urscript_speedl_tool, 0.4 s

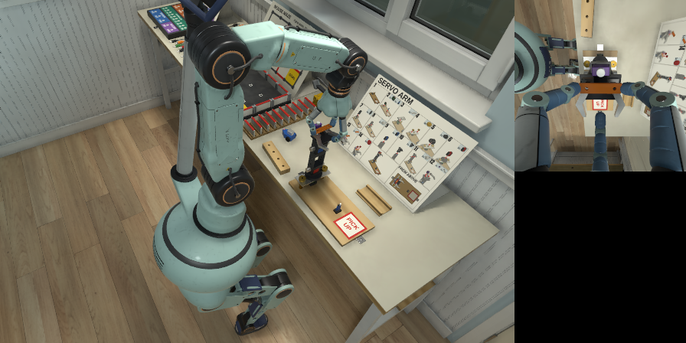R 225 708 789, -2 100 4, 100 2 2, 60, tips 0 -41 146, 35 21 146, -28 16 145. Base. Camera 1734, 1 75 66, 100 -2 0

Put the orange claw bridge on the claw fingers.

speedl(in_tool([-0.001, 0.001, 0.019, 0.00, 0.00, 0.00]), a=5)
rq_move(174)
set_thumb([0.000, 0.000, 0.000])
set_index([0.000, 0.000, 0.000])
set_middle([0.000, 0.000, 0.000])
set_base([0.000, 0.000, 0.000])
